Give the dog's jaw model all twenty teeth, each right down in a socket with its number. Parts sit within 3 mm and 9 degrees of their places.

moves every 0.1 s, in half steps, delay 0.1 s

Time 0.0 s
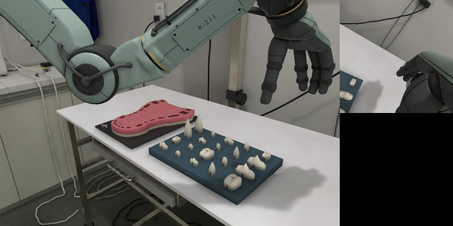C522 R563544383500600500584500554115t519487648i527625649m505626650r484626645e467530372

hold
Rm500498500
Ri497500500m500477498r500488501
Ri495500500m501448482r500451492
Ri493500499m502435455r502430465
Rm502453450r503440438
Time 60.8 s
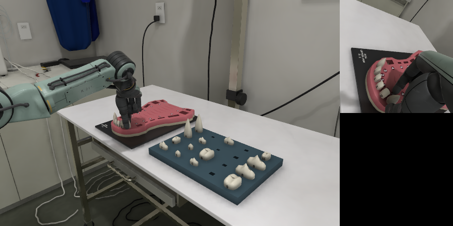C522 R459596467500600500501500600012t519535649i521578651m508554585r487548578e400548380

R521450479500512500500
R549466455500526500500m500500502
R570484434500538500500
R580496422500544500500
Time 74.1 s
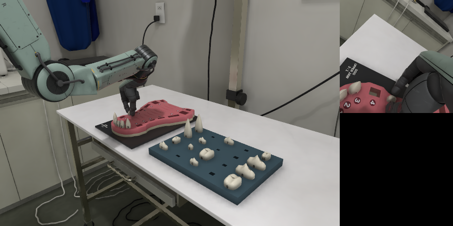C522 R457598498500600500445500583010t519536649i521576651m508553581r487550572e423541409

R501470499500502500500m500498505r500499505
R510454487500508500500m500499504
R527450468500520500500m500500502
R550458445500534500500
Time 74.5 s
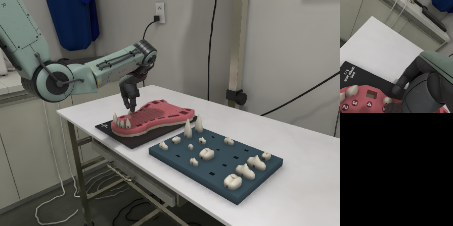C522 R457592497500600500447500585009t519536649i521576650m508551588r487548579e423542408

R569474424500548500500
R579488412499556501500
R583496408499560501500
R583500408499560499500t500499500i499501500
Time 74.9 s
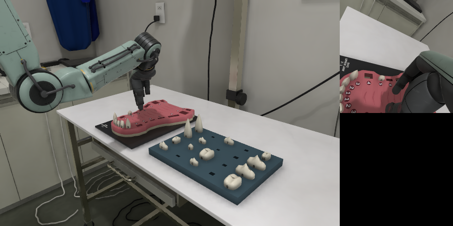C522 R471586482500600500478500598009t519536649i521576650m508552589r487548579e419545397

R583502408499560499500
R583502408499560499500
R585502406499560499500
R585502406499560499500
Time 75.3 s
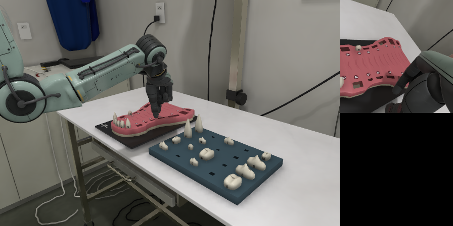C522 R489586461499600501523499597010t519535649i520577650m508552589r487548579e414546389

R584500409497560497500
R580506413496558499500
R572516422499550499500
R554526441499538499500
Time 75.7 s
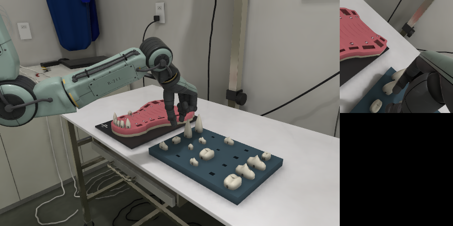C522 R507586442499600501563500578011t519535649i520577650m508552589r487548579e413547386

R530534468499522499500
R513532487497510497500
R503518497
hold
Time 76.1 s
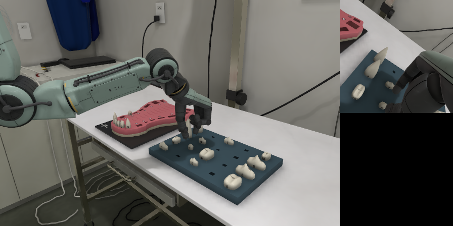C522 R515592433500600501577500564011t519535649i520577650m508552589r487548579e414547385

R500500500
hold
R500506500
R500516500
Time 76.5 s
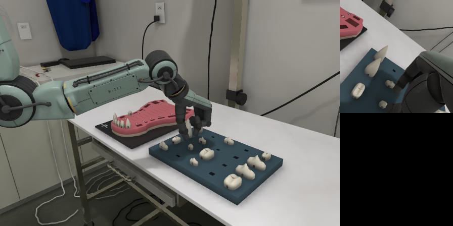C522 R515593433500600500577500564011t519535649i520577650m508552589r487548579e413547385

R500528500t500503500i500497500
R500536500t501505499i501496499m500500499
R500536500t500502500i500499500m500500501
R500530500t500504500i500497500
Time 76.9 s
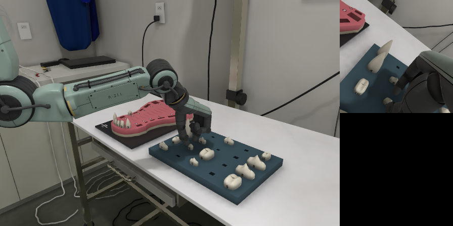C522 R515599433500600500577500564006t520538649i521574650m508552589r487548579e413547385

R500520500t500504500i500497500
Rt500505500i501495500
Rt500505500i501496500
Rt500501500i500499500m500500499
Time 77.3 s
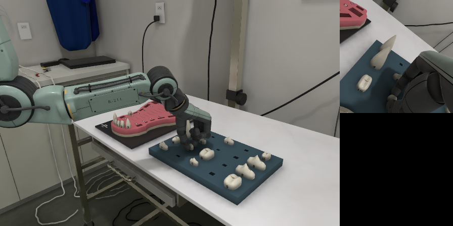C522 R515603433500600500577500564001t520542649i521571650m508552590r487548579e413547385

Rt500505498i500496498m500500497r500500498
Ri500495498m500499496r500500496
Rt500507498i501494498m500500496
R500490500m500500496r500500496
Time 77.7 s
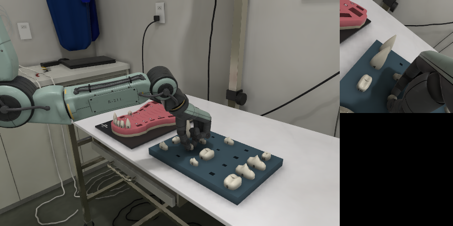C522 R515603433500600500577500564000t520543648i521570650m508552587r487548576e412547385

R500470500m500500496r500500497
R499446501501498501500m500500496r500500497
R496424507501494501500m500500496r500501497
R486420517500482500500
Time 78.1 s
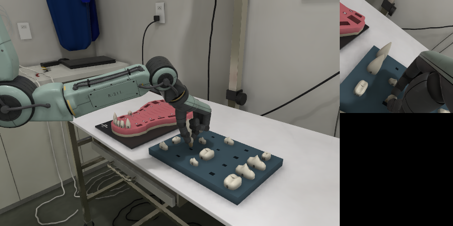C522 R515594433500600500576500565000t519544648i521570650m508552582r487549573e413547385

R470436535499466501500t501506499m500501497r500501498
R457456548499452501500
R451472556500444500500m500501498r499501498
R447484560501442501500
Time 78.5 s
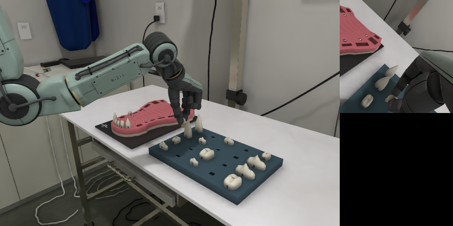C522 R508582441501600500555500583000t519544649i522570650m508553579r487550570e416546386

R447492560500440503500
R447496560500440503500
R447498560501440501500
R447500560501440501500
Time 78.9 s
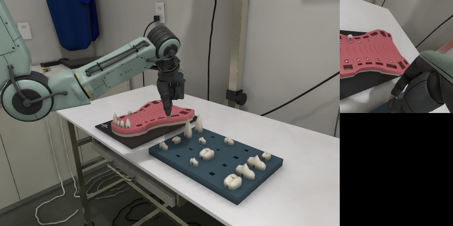C522 R496580454501600499514501599000t519544649i522570650m508553578r486551569e420545390

R447500560500440503500
R447500560500440503500
R447502560501440501500
R448506559501442501500
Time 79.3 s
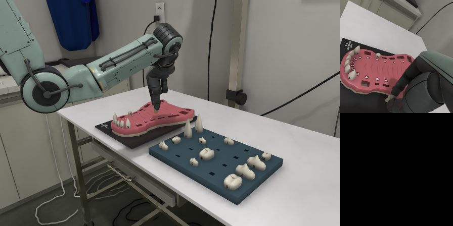C522 R485580467501600499469501595000t519544649i522570650m508553578r486551569e426543396

R451514553501448501500
R463524542501460501500
R479532524500476503500
R490528510501488501500
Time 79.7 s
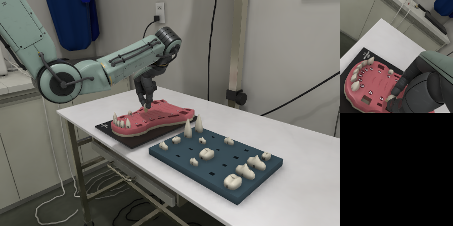C522 R476584477501600500439501579000t519544649i522570650m508553578r486551569e431541404

R497516503
hold
hold
hold
R501514499500504500500
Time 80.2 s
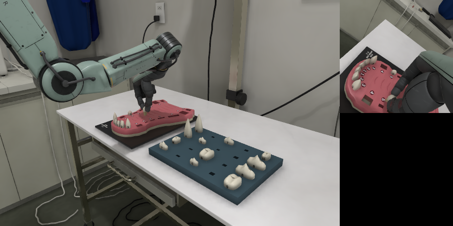C522 R475587478500600500436500577000t519544649i522570650m508553578r486551569e431540405

R503528497500508500500
R503532497
R501530499500504500500
R500526500
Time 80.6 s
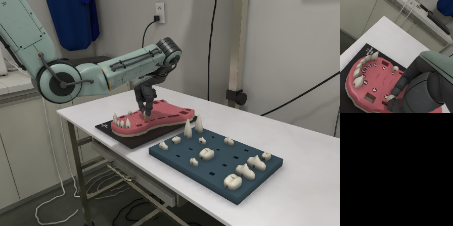C522 R475592478500600500439500579000t519544649i522570650m508553578r486551569e431541404

R500522500t502506498i501495499
R500518500t500502499i500498500
R500514500
R500512500t499498500i499501500m500500502r501500503
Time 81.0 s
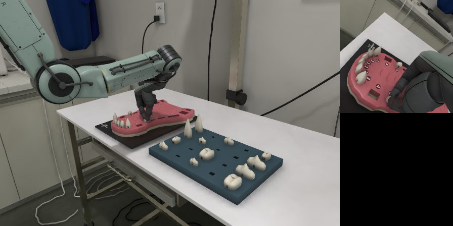C522 R475596478500600500440500580000t521549647i522566649m508553578r486551569e430541404

R500512500t499492501i499506501m500497505r501499506
Rt499489501i499509501m499500507r501498510
Rt500490501i499508501m499500505r500498508
Ri499506501m500500503
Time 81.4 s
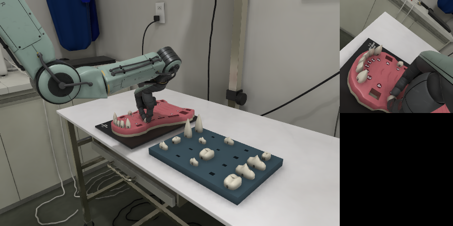C522 R475598478500600500440500580003t519540648i521573650m508552584r487549577e430541404

Rt500498500i499502500m500500503
hold
Ri500499500m500500503
R500490500m500500503
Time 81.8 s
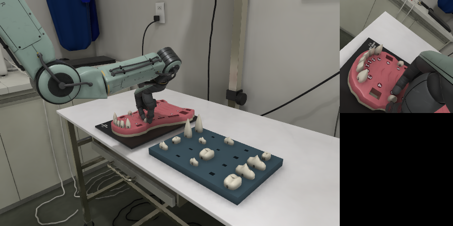C522 R475598478500600500440500580009t519537648i521576650m508552587r487548580e430541404

R500472500
R509456494500506500500
R521444485500518500500
R536448474500532500500
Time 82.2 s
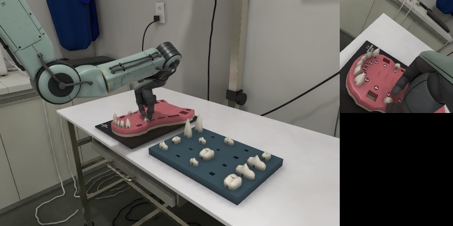C522 R476592477500600500441500581008t519537648i521576650m508552589r487548580e430541404

R551462464500544500500
R560476458499552501500t500498501i500502500
R561486457500554500500
R561492457500554500500t500498500
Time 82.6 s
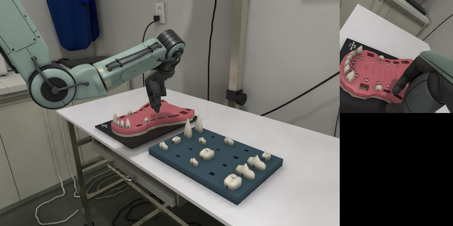C522 R486583470500600500469500595009t519536648i521576650m508552590r487548580e429542399

R561498457500554500500
R563500458499554499500
R563500458499554499500
R561500457499554499500
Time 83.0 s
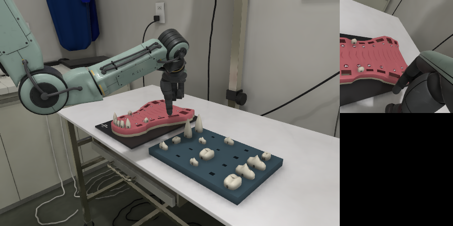C522 R500582461499600500510500599011t519534649i521577650m508552590r487548580e427544394

R561502457499554499500
R563506458499554499500
R563510458500554497500
R557520461500550497500
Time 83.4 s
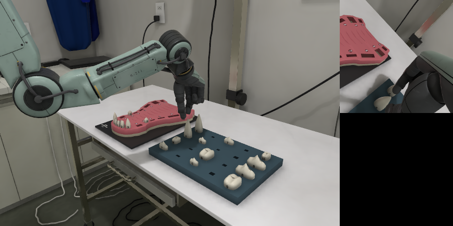C522 R514583451499600500549500587012t519534648i521577650m508552590r487548580e426544391

R550532465499544499500
R537540475499534499500
R519542487499518499500
R504532496
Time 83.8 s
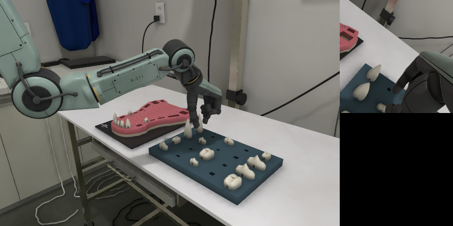C522 R525589444499600501575500566012t519534648i521578650m508552590r487548580e426544391

R500516500
hold
R499500501499500499500
hold
